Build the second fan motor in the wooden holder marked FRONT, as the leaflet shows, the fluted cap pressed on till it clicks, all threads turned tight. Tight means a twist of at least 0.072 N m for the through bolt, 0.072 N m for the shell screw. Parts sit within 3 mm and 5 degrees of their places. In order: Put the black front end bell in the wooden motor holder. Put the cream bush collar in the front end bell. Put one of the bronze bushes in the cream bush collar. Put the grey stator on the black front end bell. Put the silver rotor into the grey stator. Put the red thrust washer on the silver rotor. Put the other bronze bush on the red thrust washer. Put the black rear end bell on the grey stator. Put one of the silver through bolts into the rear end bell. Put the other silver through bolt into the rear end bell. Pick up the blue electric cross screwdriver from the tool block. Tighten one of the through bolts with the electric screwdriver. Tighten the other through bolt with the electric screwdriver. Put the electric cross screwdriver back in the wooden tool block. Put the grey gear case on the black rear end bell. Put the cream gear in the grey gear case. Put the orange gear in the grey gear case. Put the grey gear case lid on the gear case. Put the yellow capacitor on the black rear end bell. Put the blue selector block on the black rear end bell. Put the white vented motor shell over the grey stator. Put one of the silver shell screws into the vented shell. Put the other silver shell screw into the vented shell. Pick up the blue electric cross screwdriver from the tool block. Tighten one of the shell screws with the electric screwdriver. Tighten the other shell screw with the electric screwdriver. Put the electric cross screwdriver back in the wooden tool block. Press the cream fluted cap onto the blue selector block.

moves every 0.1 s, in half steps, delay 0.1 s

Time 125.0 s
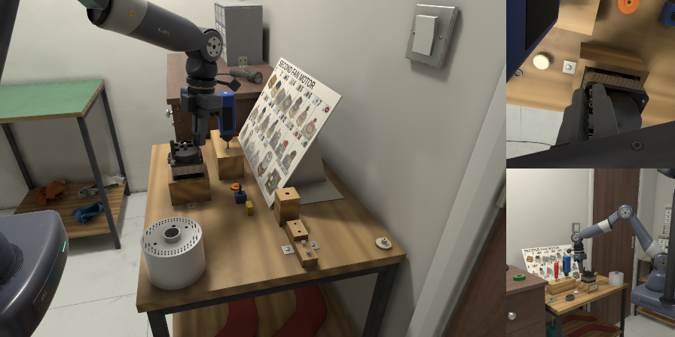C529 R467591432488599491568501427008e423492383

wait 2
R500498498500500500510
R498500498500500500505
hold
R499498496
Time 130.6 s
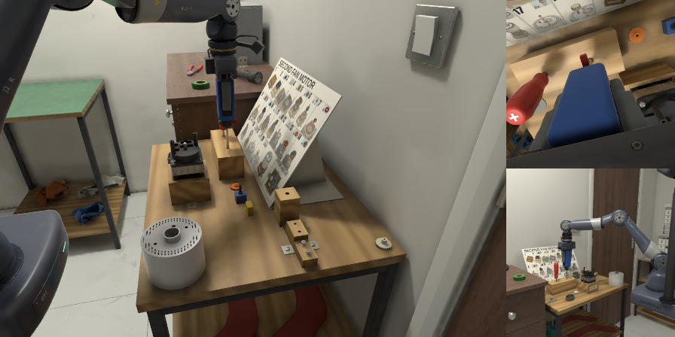C529 R483571451499600500521500402042e427498389

R474406467502498500500
R459418446502496500500
R444432424500494500500
R435442410500494500500
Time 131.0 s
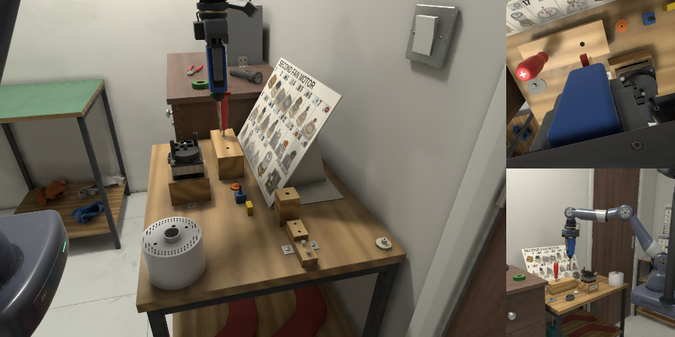C529 R478551444500600500523500403042e421490382

R429456403500496500500
R429466401500496500500
R432478407500496500500
R443488421500496500500
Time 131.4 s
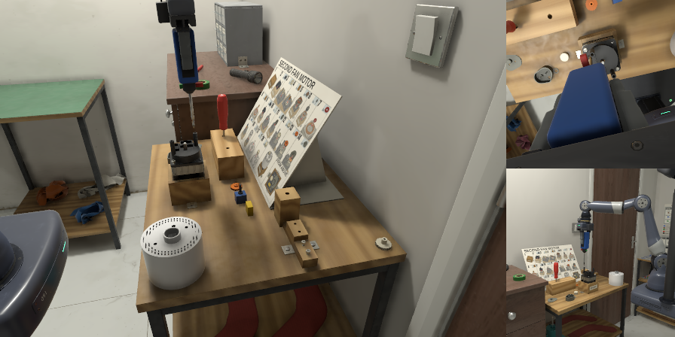C529 R464542425500600501527501404042e405477363

R461504445
R479520470498498500500
R491544488
R497556495
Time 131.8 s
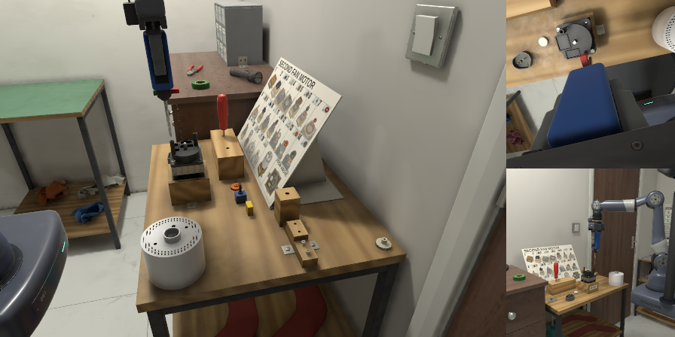C529 R455542413500600500529500404042e396473353

R500554498
R500538498
R500518498
hold
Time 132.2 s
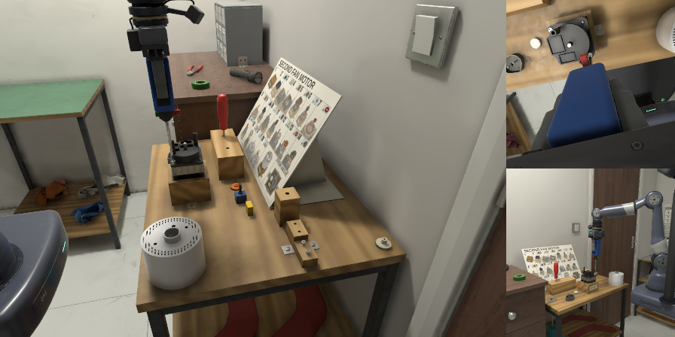C529 R454554412500600500529500404042e397473354

hold
R500500500
R500502500
R500502500
R500502498
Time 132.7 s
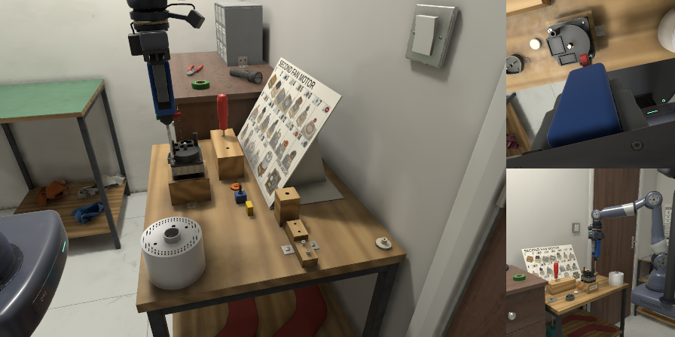C529 R454555413500600500529500404042e397473354

R500504498
R500504498
R500502498
R500500498
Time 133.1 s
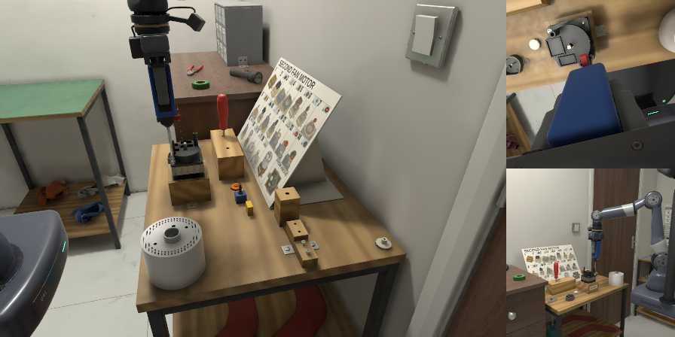C529 R455556413500600500529500404042e397473355

R500500498500500500500
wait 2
R500502498
R500506498
R500510498
R500512498
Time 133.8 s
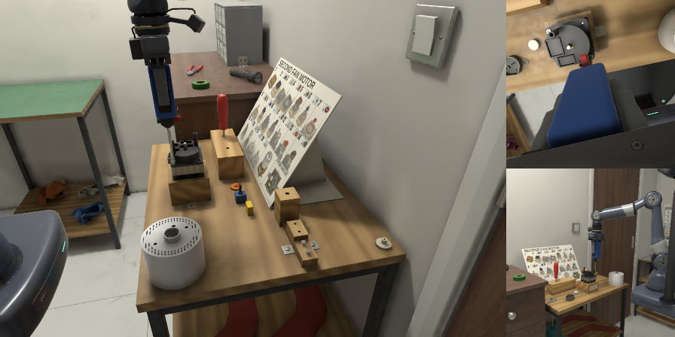C529 R455557413500600500529500404042e398473355

hold
R500514498500502500500
hold
hold
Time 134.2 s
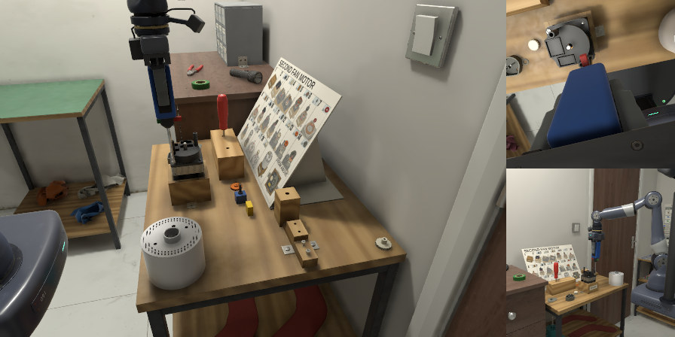C529 R454557413500600500529500404042e398473355

hold
hold
hold
hold
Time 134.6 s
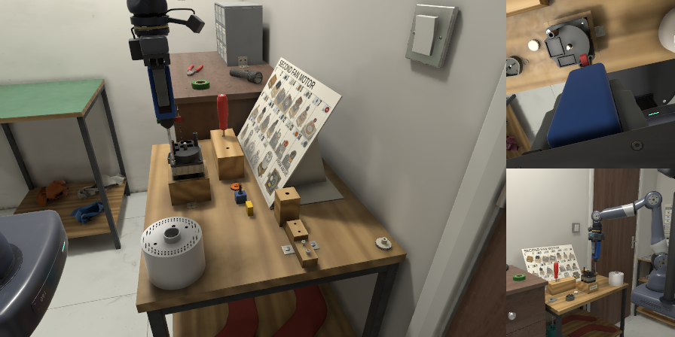C529 R454557413501600500528500404042e398473355

R502514500500502500500
hold
hold
hold
